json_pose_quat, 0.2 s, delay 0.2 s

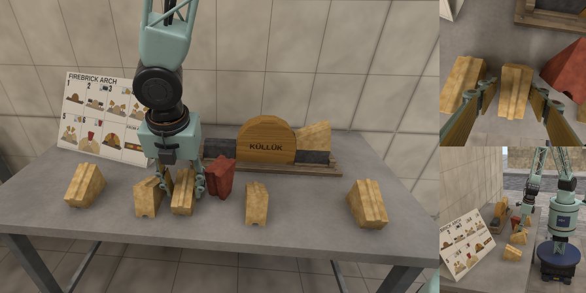R 579 -348 59, -1 -23 -97, -100 0 1, 68. Camera 432 148 514, 8 -84 -53, -100 -9 0
{"arm": {"position": [0.579, -0.348, 0.059], "rotation": [0.083, 0.702, -0.703, 0.078], "gripper": 0.068}}

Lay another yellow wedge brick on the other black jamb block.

{"arm": {"position": [0.577, -0.350, 0.054], "rotation": [0.079, 0.702, -0.703, 0.080], "gripper": 0.039}}
